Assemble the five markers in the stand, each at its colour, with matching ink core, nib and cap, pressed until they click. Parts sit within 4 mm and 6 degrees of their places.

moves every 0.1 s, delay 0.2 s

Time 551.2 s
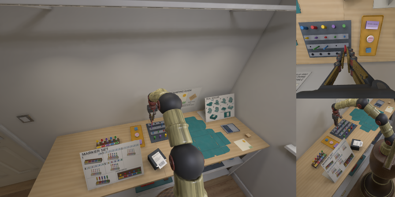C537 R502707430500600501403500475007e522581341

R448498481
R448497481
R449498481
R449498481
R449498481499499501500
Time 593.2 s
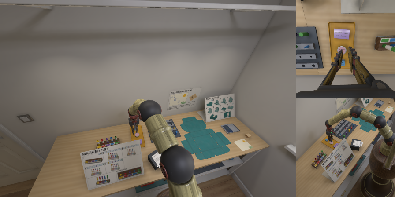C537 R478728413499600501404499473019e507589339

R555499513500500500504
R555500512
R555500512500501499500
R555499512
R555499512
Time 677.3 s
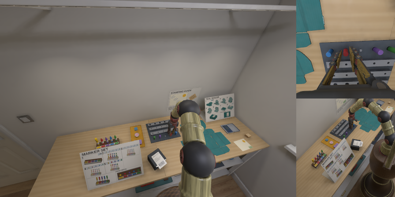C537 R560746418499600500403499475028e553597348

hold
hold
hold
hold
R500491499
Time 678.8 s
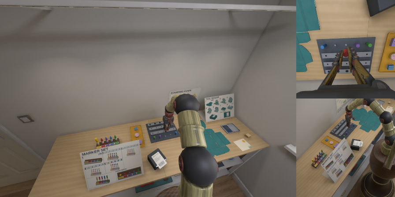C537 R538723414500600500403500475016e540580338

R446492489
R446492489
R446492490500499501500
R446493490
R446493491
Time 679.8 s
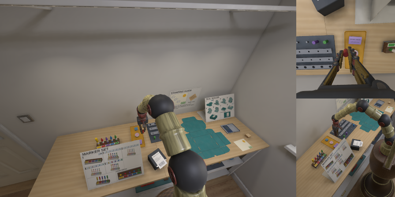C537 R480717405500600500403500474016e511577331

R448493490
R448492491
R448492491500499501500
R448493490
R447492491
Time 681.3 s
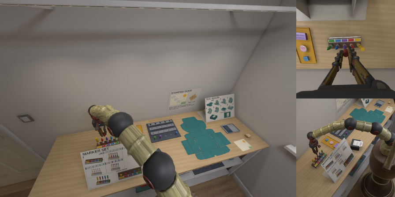C537 R399710391499600500404499472016e470599324

R500504500
R502500499
hold
hold
hold
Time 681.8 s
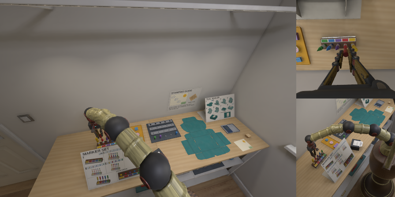C537 R394713390498600500404499472016e469602324

hold
R503498500
R504498500
hold
hold
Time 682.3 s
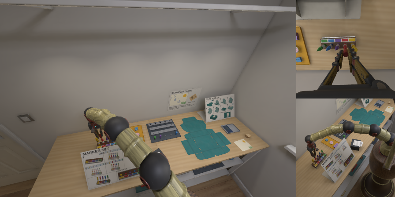C537 R395713390499600500404499472016e469602324

hold
R501503499
R502507499
R502510499
R502508499
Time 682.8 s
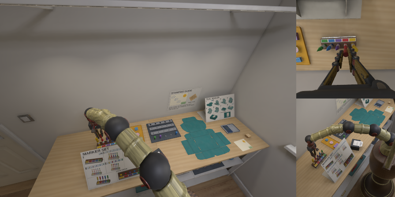C537 R395716390499600500404499472016e469603325

R502508499
R501508499
R501508499
R502508499
R503508499
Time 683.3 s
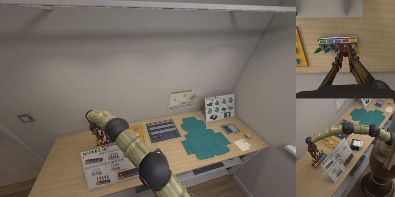C537 R395721390499600500404499472016e468606325

R503507498
R503507497
R503509497
R503510498
R502508498500500499500
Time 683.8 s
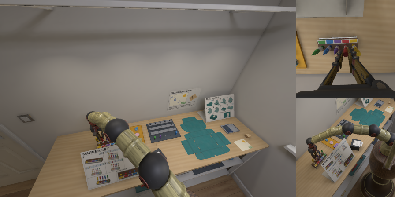C537 R394723391498600501404498472016e467608327

R502504499
R502500499
R502495499
R502491499
R502490499
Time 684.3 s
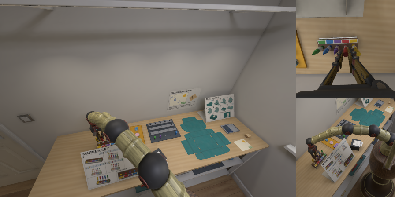C537 R395723390499600500404499472016e467608326

hold
hold
hold
R501501499
R501504499500500500512
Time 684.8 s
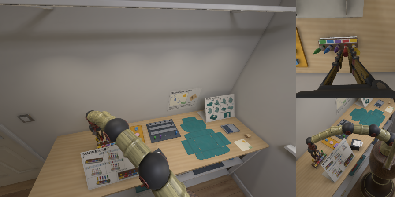C537 R395721390499600501404499472016e468606325

R502504499
R502501499
hold
hold
hold
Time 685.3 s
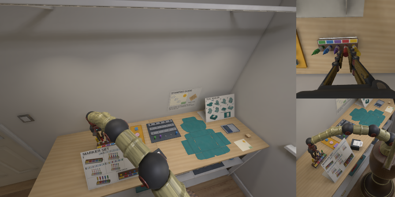C537 R395723390499600500404499472018e467608325

hold
hold
hold
R502491499
R502483499
R502472499
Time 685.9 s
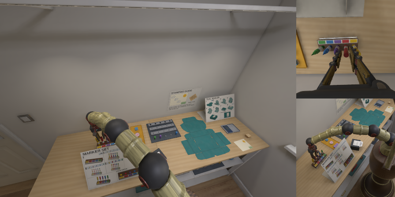C537 R395721390499600501404499472028e468607325

R504468499
R511472501
R521482502
R536493504
R547500507
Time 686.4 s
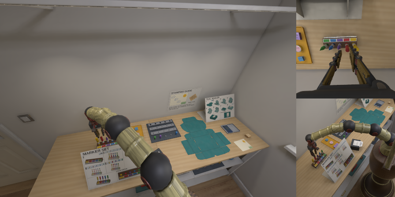C537 R401710391499600501404499472028e472598324

R554506507
R554508507
R553510506
R553510507
R553510507
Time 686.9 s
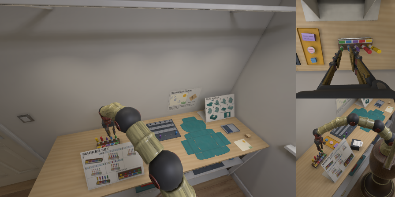C537 R428715395498600501404499472028e485587326

R554509507500501499500
R554509507
R554510507
R553510507
R553510507500501500500
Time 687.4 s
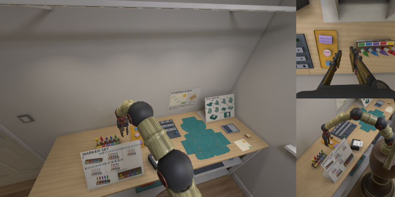C537 R453720399499600501404499473028e498583329

R553509507
R554510506
R554510507500501499500
R553510507
R553510507
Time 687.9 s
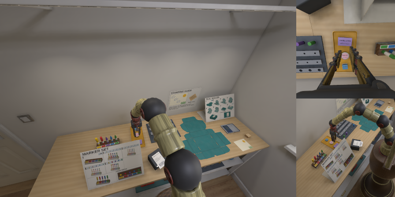C537 R483727404498600500403499475028e511582334

R553510507
R553510507
R553510507501501499500
R553510507
R552509506
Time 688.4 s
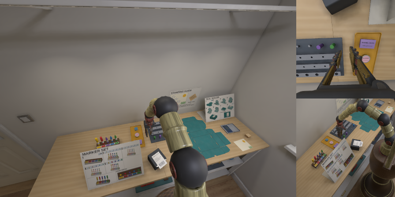C537 R508733408499600500403499475028e524584338

R546508506
R538507505
R527504503
R516501501
R507500500
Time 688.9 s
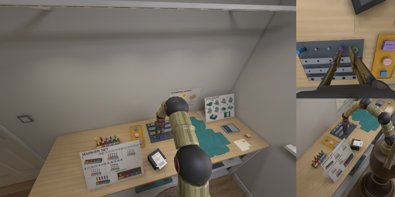C537 R530738411499600501403499475028e536587342

hold
hold
hold
hold
hold
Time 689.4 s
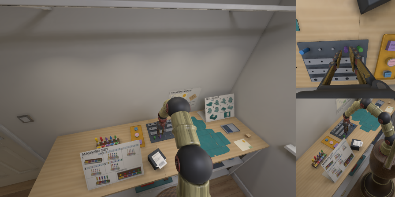C537 R532738411499600501403500475028e537588342

R498498498
hold
hold
hold
R500505499
R500512499
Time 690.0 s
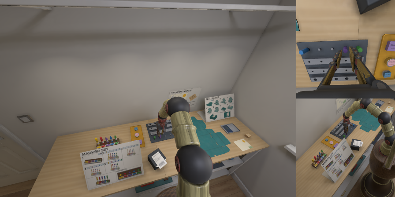C537 R532738411499600501403500475028e537588342

R500517498
R500515499500500500472
R500511499
R500504499
hold
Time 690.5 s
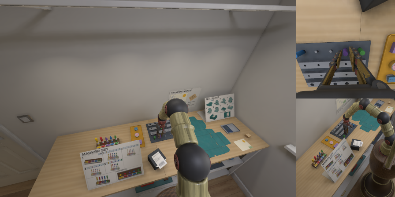C537 R532746411499600500403499475026e536593345

hold
hold
R500499499
hold
hold
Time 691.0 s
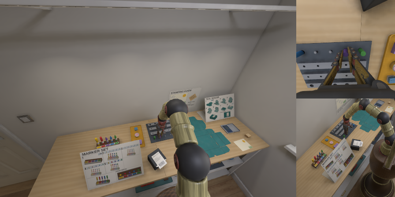C537 R532746411499600500403499475016e536593346

R500492499
R499483499
R499469498
R496460497
R485459496
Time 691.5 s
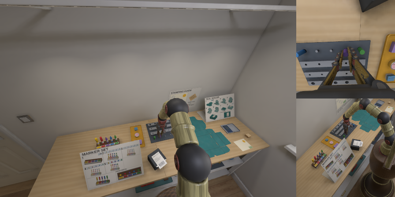C537 R532740411499600501403500475016e537589343

R472464495
R459473494
R451481493
R448487492
R447489492
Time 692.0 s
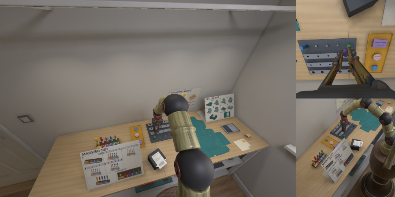C537 R513723409500600501403500475016e528579335

R447490492
R448490492
R448491491500499501500
R448491492
R448491492
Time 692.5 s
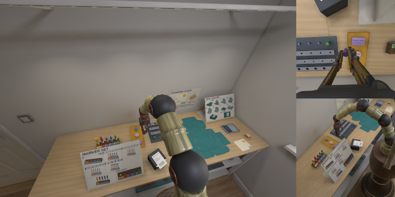C537 R487719405500600501403500475016e515577331

R448490492
R449491492500499501500
R449491492
R449491492
R449490493500499501500
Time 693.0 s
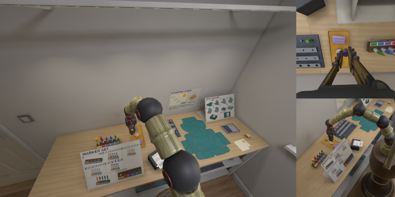C537 R456715400500600501403500474016e501580328

R449490492
R449490492
R449490492
R449491492500499501500
R449492492
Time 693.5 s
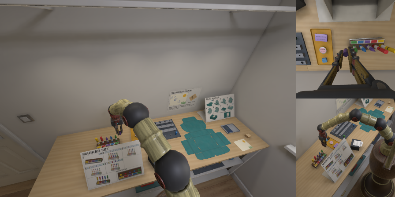C537 R431711397500600500404500473016e488585326

R451494493
R457499493
R465504494
R479508496
R491508498
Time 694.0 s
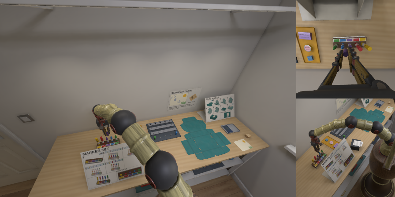C537 R407710393500600500404500472016e475595325

R499504499
hold
Re496503504
hold
hold
